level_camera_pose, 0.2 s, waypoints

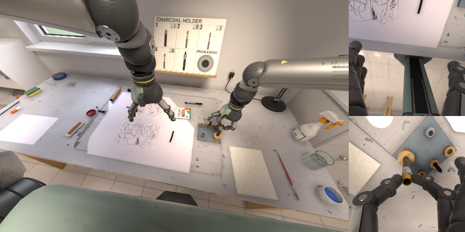R 256 505 352, -2 100 2, -62 -3 79, 11, tips 0 -15 144, 23 78 145, 0 13 146, -23 86 142. L -81 328 274, 0 100 0, 99 0 -13, 126, tips 0 76 145, 23 -74 147, 0 -74 147, -23 -74 147. Base. Camera 650, 0 77 64, 100 0 0
R564626338498600502438497579011t500500500i500500500m500500500r500500500 L480582318500600500599500487126t500500500i500500500m500500500r500500500 B500500500

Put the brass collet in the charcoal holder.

R564628338498600502438497579000t500509496m500485494r500504497
